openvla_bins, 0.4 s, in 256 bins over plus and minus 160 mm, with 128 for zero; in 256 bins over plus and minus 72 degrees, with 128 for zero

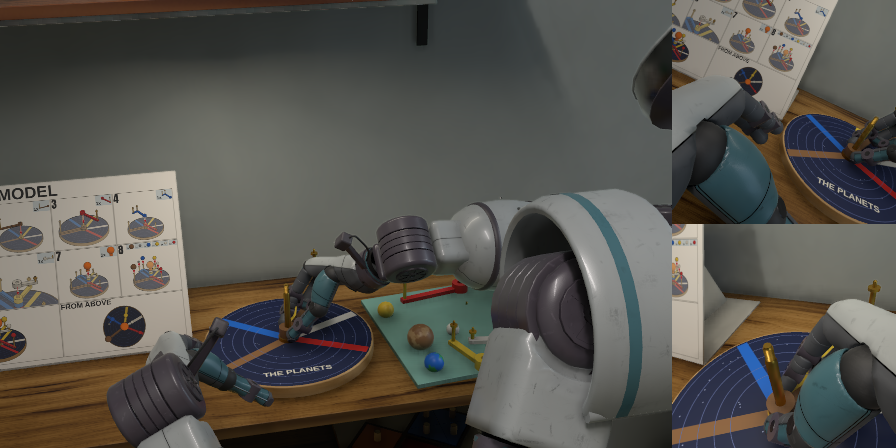R -73 166 1388, -57 81 13, -33 -37 87, 12, tips 22 36 153, 24 80 155, 8 56 79. L -151 207 1158, 53 32 79, 72 32 -61, 119, tips 21 14 152, 30 -130 154, 6 -130 154. Base. Camera 757, -2 -91 -40

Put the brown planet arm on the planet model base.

128 126 128 128 128 128 31 128 127 128 128 131 128 128 128 128 128 128 128 128 128 128 255 128 128 128 128 128 128 128 128 128 128 128 128
